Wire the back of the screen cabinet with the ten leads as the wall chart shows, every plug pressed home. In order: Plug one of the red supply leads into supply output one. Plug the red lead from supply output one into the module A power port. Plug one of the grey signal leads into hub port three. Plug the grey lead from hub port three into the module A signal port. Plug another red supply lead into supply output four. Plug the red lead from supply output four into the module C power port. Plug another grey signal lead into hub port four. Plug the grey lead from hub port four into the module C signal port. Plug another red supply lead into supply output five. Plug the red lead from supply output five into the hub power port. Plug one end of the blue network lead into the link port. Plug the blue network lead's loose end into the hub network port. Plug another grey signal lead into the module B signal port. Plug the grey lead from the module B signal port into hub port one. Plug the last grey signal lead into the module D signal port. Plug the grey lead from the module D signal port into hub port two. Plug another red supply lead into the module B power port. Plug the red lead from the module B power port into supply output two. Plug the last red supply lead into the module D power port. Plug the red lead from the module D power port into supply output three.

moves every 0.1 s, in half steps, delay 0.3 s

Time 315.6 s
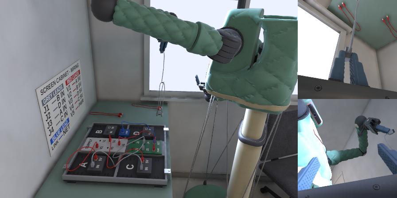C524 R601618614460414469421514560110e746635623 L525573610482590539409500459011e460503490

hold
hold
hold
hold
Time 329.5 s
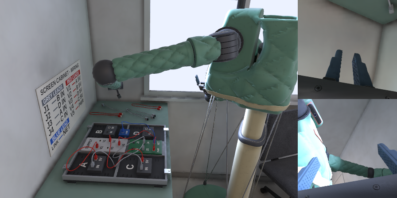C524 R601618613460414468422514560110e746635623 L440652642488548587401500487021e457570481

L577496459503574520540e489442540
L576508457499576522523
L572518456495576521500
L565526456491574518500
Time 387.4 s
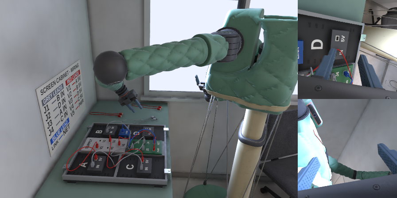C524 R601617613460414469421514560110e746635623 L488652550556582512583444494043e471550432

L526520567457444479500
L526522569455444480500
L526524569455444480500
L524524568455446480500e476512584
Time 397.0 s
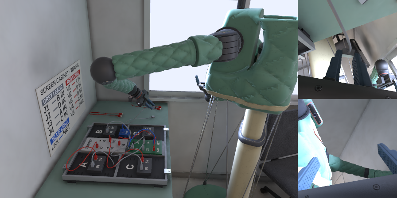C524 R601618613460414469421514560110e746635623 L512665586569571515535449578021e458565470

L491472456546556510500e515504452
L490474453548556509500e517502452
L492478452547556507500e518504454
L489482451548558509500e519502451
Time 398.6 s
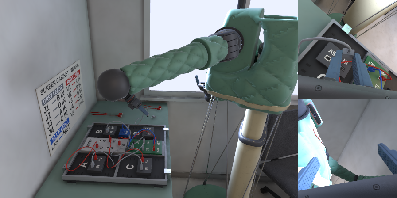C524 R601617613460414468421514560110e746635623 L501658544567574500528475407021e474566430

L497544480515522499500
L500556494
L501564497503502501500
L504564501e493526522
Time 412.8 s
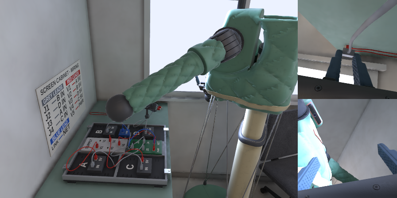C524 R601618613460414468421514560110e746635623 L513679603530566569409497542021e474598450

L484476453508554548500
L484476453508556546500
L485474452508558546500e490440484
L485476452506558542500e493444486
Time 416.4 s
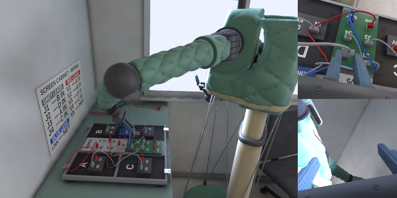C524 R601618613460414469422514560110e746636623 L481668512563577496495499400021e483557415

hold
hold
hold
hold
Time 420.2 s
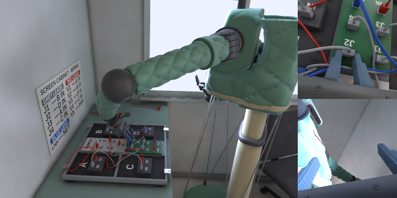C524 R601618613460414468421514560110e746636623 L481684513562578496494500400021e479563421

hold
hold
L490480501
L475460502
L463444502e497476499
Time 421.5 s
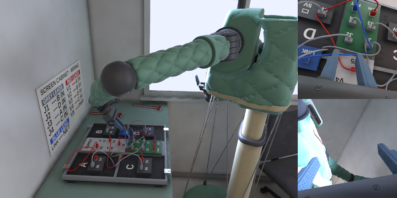C524 R601617613460414468422514560110e746635623 L467662515561579496498497400031e480556419

L485474603446448504500
L486476600447448506500e448482605
L485478598448448508500e450482613
L485482598448448508500e454486618
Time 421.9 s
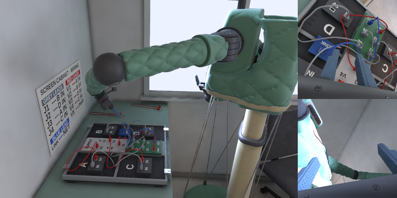C524 R601618614460414469421515560110e746636623 L461654533563577491528466410031e471552433

L488494593448450508503e462494615
L487498596446448510500e464492623
L487504591448450510500e471496618
L489510589446448510500e476500620
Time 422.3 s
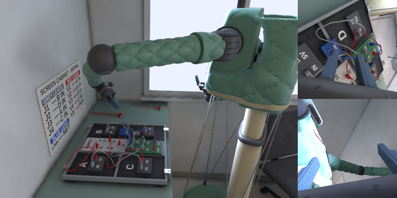C524 R601617613460414469421514560110e746635623 L458650553564575485558440444031e461549454

L490516586446450510500e484504618
L489520584447450512500e489522610
L489524578450450513500e494540599
L491534573447450512500e499542602
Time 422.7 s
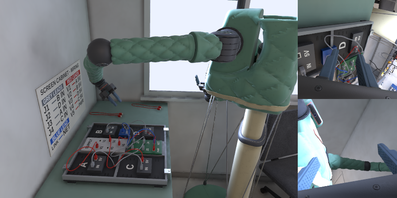C524 R601618613460414469421514560110e746636623 L455652569565573481572432487034e455547477

L488528576447448512500e503544605
L490534574447450512500e509552599
L490534575448450514500
L490534575448450514500e518554600
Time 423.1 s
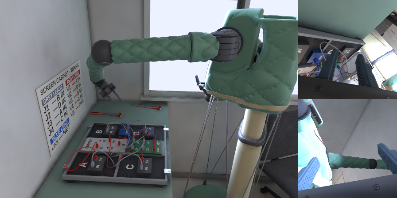C524 R601617613460414469421514560110e746635623 L452658588568570476572446544034e453552498

L491532571448450516500e520558595
L494534561451452513500
L493534553460458512500
L496540531475474509500
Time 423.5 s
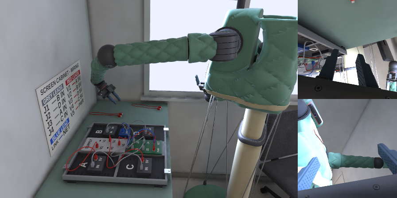C524 R601618614460414469421515560110e746635623 L449665604570567475552475582034e455561517

L500542513
L501530497
hold
hold
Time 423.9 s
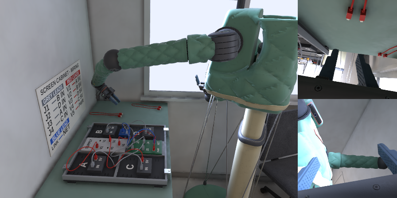C524 R602618614460414469421515560110e746635623 L448673614572565476531501595034e459569531

hold
hold
hold
L501498496
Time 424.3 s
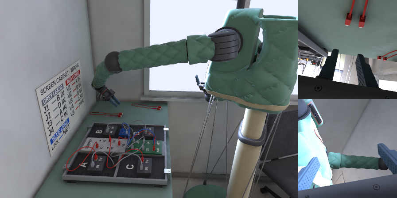C524 R602618614460414469421514560110e746635623 L448676614571566476531500595034e460572532

hold
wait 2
L499520492501502502487
L498542488501504504500e514530523
L499562485502506506500e518538528
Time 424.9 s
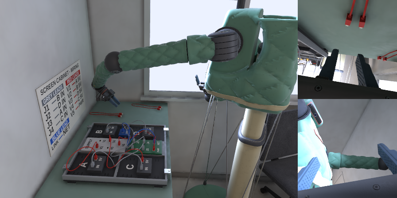C524 R602618614460414469421514560110e746635623 L448676614571566476531500595034e460572532

L497560486503506508500e517538524
L502556489e519542519
L506542492e519536517
L506532494e517532519
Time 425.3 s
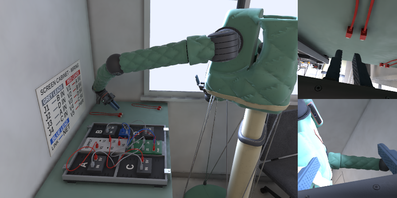C524 R602618614460414469421514560110e746635623 L447686612569568475534500594021e462576534

L506528494
L507518495
hold
L501498497
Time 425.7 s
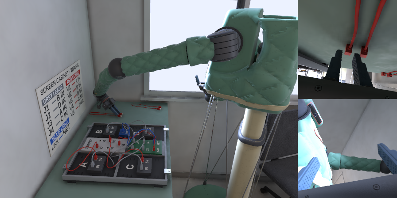C524 R602618614460414469421514560110e746635623 L448695611568569475535500594021e464582536

hold
L501498497501500502479
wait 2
L501496496
hold
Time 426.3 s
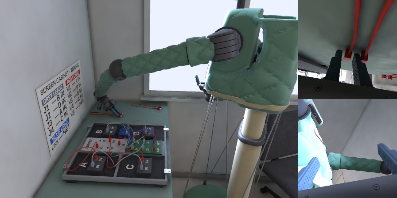C524 R602618614460414469421514560110e746635623 L448697610567569475535500594021e465584537

hold
hold
L501474497
L501448497
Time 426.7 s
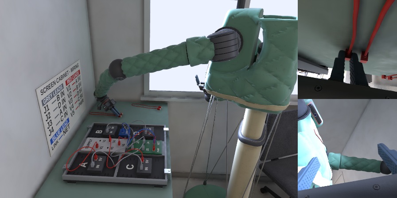C524 R602618614460414469421514560110e746635623 L448697610567570475535501594011e464583536

L499418498e481450483
L502404495504502499500e479438476
L498404482519510500500e474434443
L496416465537518502500e471440411
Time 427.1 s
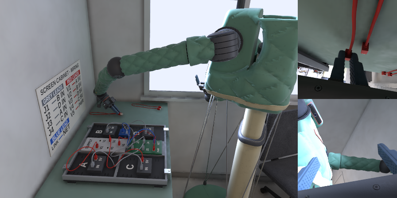C524 R601618614460414469421515560110e746635623 L448692610567570475535501594011e463580534

L495436449554524502500e474454382
L495446443563528505500
L493452437567530509500
L493452439569530514500
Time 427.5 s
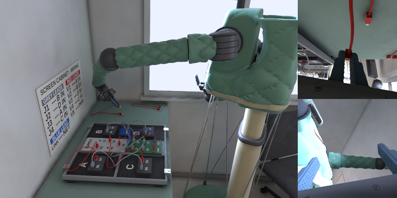C524 R602618614460414469421514560110e746635623 L448673606564575481543485589011e457565521

L493454437568528519500e510492346
L492458435565526524500e520496349
L492462433562524527500e531502347
L491468427564524531500e543514345
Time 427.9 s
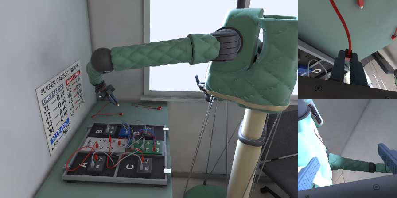C524 R601618613460414468421514560110e746635623 L447664596557582502560456567011e454559490

L491478420561522536500e554520346
L489488415559520543500e564522351
L489500413552518547500e569520364
L487508409546516554500e575516370
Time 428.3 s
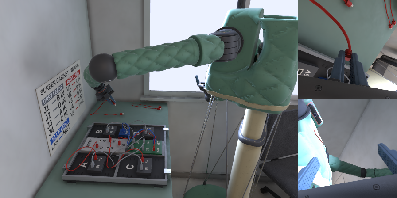C524 R601617613460414468421514560110e746635623 L444656580542584535581448526011e461558457

L489516413539514558500e574512385
L490518423532510555500
L494530445522506539500
L498546469512504521500
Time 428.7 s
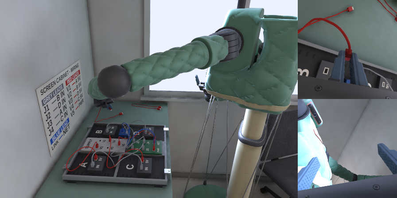C524 R601618613460414468421514560110e746635623 L441657561519577560597476500011e475561427

L499562490
L499566498
L503562501e490528520
L504550501e491522518
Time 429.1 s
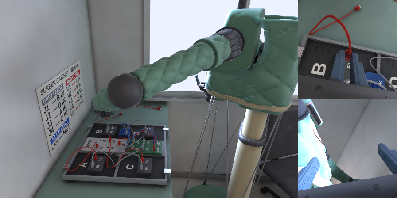C524 R602617613460414468422514560110e746635623 L440665551504571570600500494011e485564414

L504528499
hold
hold
L503496501
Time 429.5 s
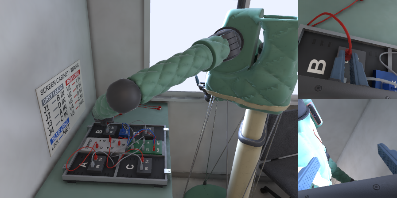C524 R601618613460414468421515560110e746635623 L439678551504571570600500494011e484570417

hold
hold
L503496503
L504496505501500502500
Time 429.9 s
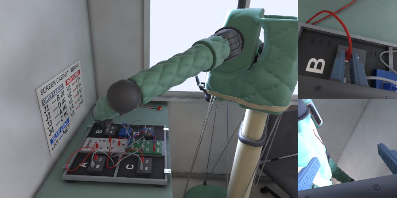C524 R601618613460414468421514560110e746635623 L440678551504571570600500494011e484571417

hold
hold
hold
L504506501481500500500e484496520
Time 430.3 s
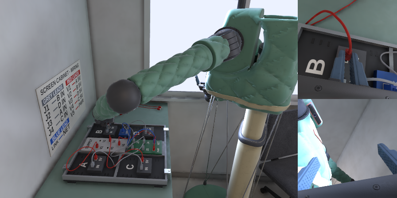C524 R601618613460414468421514560110e746635623 L440678552504571570600500494011e484571418

L504516501465500502500
L501516502471498502500
L501512502
L503508503
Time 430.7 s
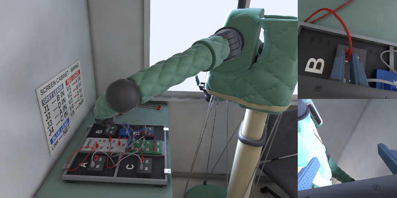C524 R601617613460414468422514560110e746635623 L440679552504576564600500494011e483571419

L505502509502500499500
L505502507513500500500
L505504502523500498500
L503506497525500498500
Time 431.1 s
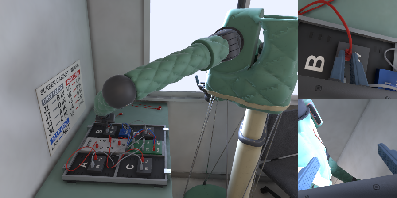C524 R601618613460414468421514560110e746635623 L440682552503582557600500495011e480569423

L502508493521500499500
L501510491513500500500
L501512491
L502512495496500501500
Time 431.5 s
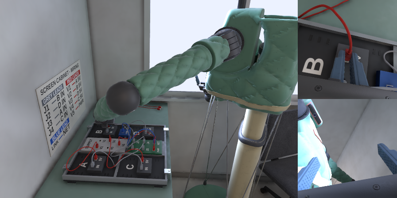C524 R601617613460414468421514560110e746635623 L440682552504572569600499495011e483573420

L504514499
L504514501494500500500
L502510499
hold
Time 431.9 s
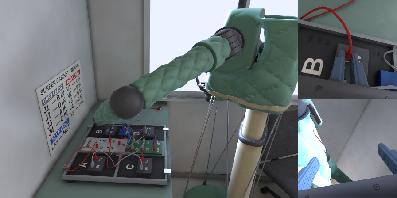C524 R602618614460414469422514560110e745635623 L440683552504569572600500495011e485577418

hold
L503504497
L503500497
hold
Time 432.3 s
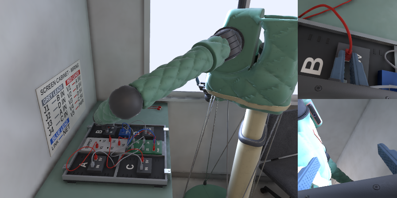C524 R601618613460414468421514560110e745636623 L440684552504570571600500495011e485577418

hold
hold
L503500497498500501510
hold
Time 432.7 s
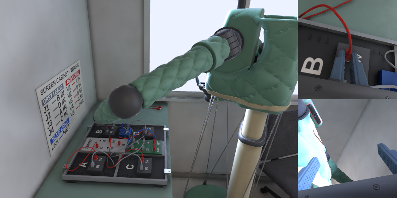C524 R601618613460414469422515560110e745636623 L440684552504570571600500495011e485577418

hold
hold
hold
hold
hold
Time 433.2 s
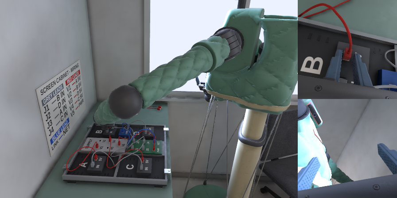C524 R601618613460414468421514560110e746635623 L440684551504571571600500495021e485576418

hold
L502480487
L501464472
L500448458e518466466
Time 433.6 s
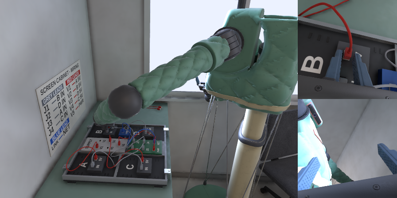C524 R601618613460414468421514560110e746635623 L440684551504571570600500495021e485576418

L503442453
L499434448
L501430453499500498500
L500426470498494488500
